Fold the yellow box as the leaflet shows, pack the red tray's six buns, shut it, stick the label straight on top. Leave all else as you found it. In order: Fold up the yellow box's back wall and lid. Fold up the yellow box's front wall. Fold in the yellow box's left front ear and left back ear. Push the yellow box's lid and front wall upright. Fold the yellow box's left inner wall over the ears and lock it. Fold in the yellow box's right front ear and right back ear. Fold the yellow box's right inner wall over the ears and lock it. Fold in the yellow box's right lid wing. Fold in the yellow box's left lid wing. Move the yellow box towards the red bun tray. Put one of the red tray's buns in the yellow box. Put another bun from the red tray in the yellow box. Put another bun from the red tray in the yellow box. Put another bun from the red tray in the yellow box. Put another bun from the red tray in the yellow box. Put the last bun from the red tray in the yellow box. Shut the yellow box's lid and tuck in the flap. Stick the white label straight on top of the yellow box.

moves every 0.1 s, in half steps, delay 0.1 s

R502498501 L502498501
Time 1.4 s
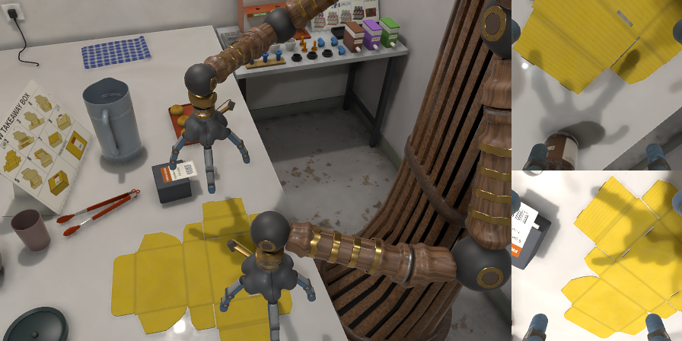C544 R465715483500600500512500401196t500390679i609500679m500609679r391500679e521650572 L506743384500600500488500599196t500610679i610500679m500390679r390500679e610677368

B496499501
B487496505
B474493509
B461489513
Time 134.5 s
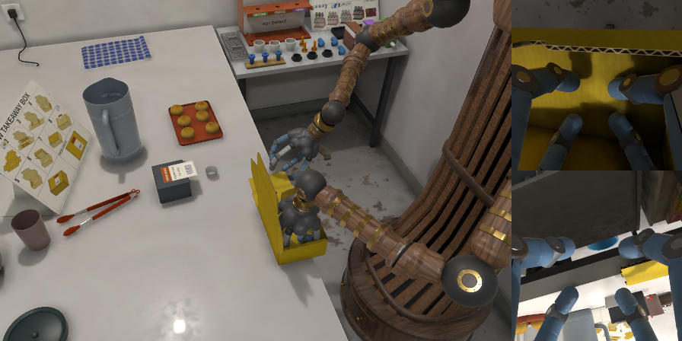C544 R521771536435574483446440442071t500455679i545500679m500545678r459497677e612697639 L527766456490597521584520450049t500530675i538500679m500462679r467501677e612699371

R499420484496502498500 Lt500534510r477502507
R507418475497504496500 Lt500534509r477501506
R509424462499504493500 Lt500534509r477500506
R509428453502502490500i498502500 Lt500534509r477499506
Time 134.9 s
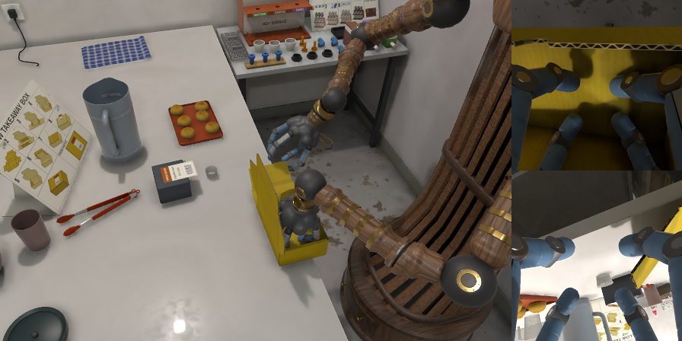C544 R521754532437576483443440445071t500454679i547499679m500545678r455500679e607694639 L527766455490597521584520450051t500533676i538500679m500462679r464503678e611698370

R508436442506498483500 Lt500534509r476498506
R507446435510494478500 Lt500534508r477497506
R505462438514490476500i498503499 L506536501t500534508r477496506
R501476447515486474500i498503499 Lt500534508r478495506
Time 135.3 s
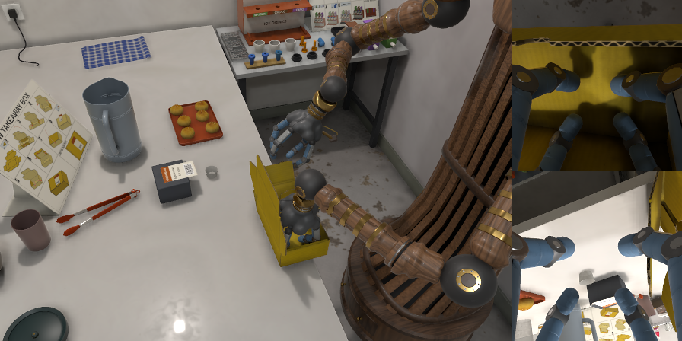C544 R523741520448584486437451440071t500454679i546498679m500545678r455500679e590695630 L527766455490597520585519450053t500534677i538500679m500462679r462504678e611698370

R497482450515484472500i498504499
R498484453515484472500 Lr478493506
R496490461514484471500e422472445 Lr479493506
R493496468512484470500i499504500 Lr480493506
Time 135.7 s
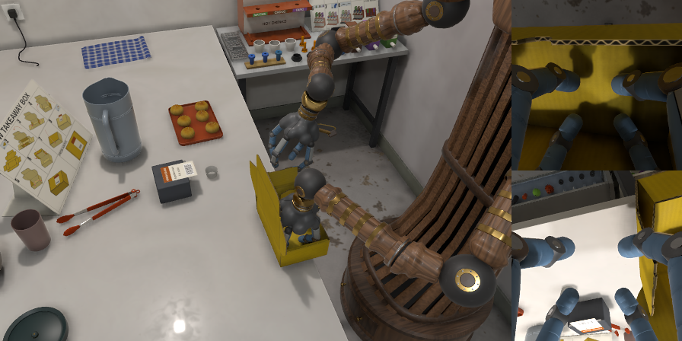C544 R524738510468594491437472427071t500454679i545499679m500545678r455500679e570692617 L527765455490597520585519450054t500536677i538500679m500462679r459502679e611698371

R491500472512482470500 Lr482495505
R492500470511482472500 Lr485497505
R492496465508482477500 Lt500529507r487498504
R492494461505480485500 Lt500507503i496500498m500503498r503503499
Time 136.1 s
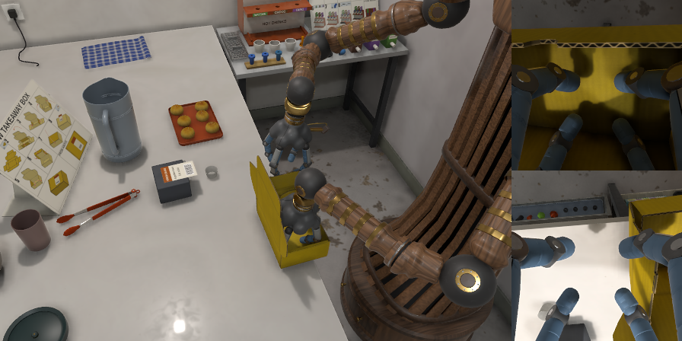C544 R523739504490599498444492417071t500454679i545500679m500545678r455500679e557686606 L527765455490598519585519450058t500539678i538500679m500462679r455496681e611698370

R496496461502486492500 Lt500497500i492500497m500508497r512504496
R502502463i498503499 Lt500494499i489500496m500511496r516504495
R503502475 Lt500493499i487500495m500513495r519506494
Lt500497500i488500495m500512495r514506495
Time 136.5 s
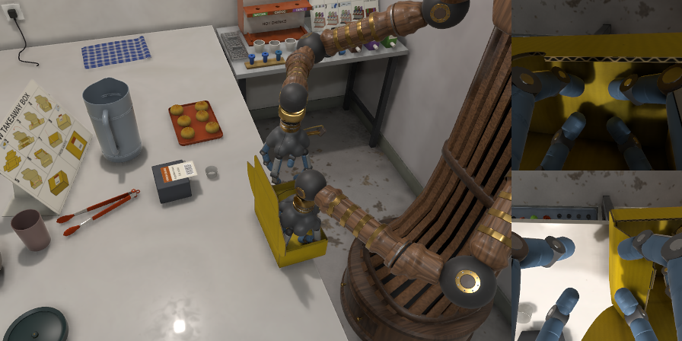C544 R523739496495600499451497413071t500454679i543501678m500545678r455500679e551684597 L528767455490598520585519450039t500528673i530500676m500470676r467495675e611699371

Ri502502500 Lt500503503i496500498m500504498r505505499
Ri504502501 Lt500509506i504500502m500496502r497503503
Lt500511507i507500503m500493503r493502504
R503502499500500500500i506502502 L502508505502496501500t500513508i508500503m500492503r491502505
